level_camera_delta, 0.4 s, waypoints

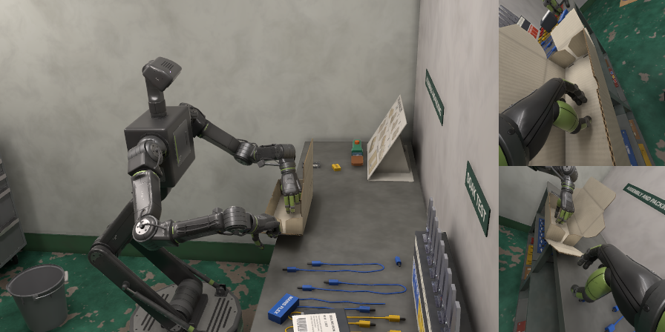R -8 896 1439, 17 96 22, 63 -28 72, 44, tips 15 18 124, 24 76 125, 6 77 125, -10 41 66, -21 39 60. L 88 974 1792, 6 100 3, -4 -3 100, 29, tips 15 -24 124, 23 -67 124, 7 -70 125, -10 -40 67, -22 -39 59. Base. Camera 992, -3 40 92, 100 7 0

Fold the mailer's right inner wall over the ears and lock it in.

R501533498499499501499t500500500i500500500m500501500l500500500 L498520503504500500514t501500500i502471502m500500500r500500500l500500500 B500500500
